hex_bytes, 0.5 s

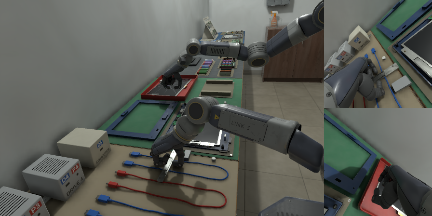R 16 390 1042, 0 100 0, -94 0 33, 11, tips 17 29 106, 17 65 108, 6 44 74, -10 40 66, -21 39 60. L -25 449 529, -2 100 -4, 94 0 -35, 14, tips 17 -27 106, 17 -67 108, 7 -44 74, -10 -40 66, -22 -39 60. Base. Camera 444, -4 42 90, 100 10 0

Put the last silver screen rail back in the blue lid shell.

800800800800800800E29800800800800800800800800800800800800800800800800800800800800800F5A8007DF800805863802800800800800800800800800800800800800
